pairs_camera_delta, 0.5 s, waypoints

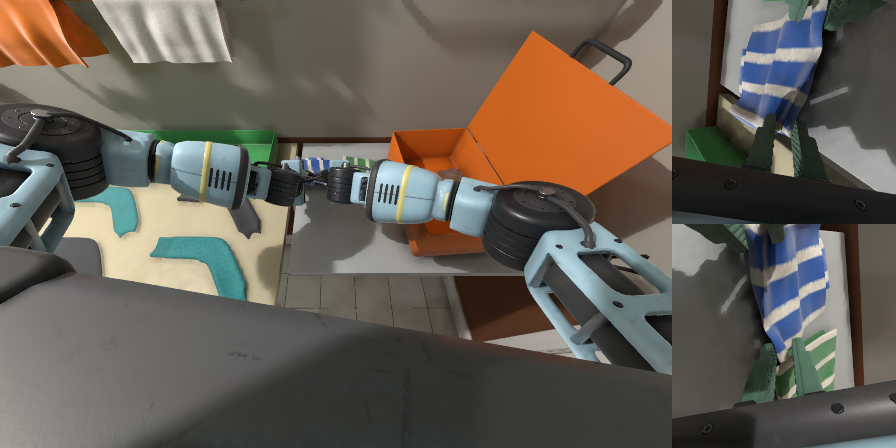R 1 -129 674, -8 -23 97, -2 -97 -23, 18. L -102 -129 672, 7 -24 97, 1 97 24, 18. Base. Head 9 57. Camera 1308, 0 -54 -84

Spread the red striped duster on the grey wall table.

R: position x=+0 y=+14 z=-17 rotation rx=-0.1 ry=+0.1 rz=+0.1 | L: position x=+0 y=+14 z=-17 rotation rx=-0.1 ry=-0.1 rz=+0.0 grip=-1 | base forward=+0 left=+0 turn_left=+0.0 | head pan=+0.0 tilt=-0.1
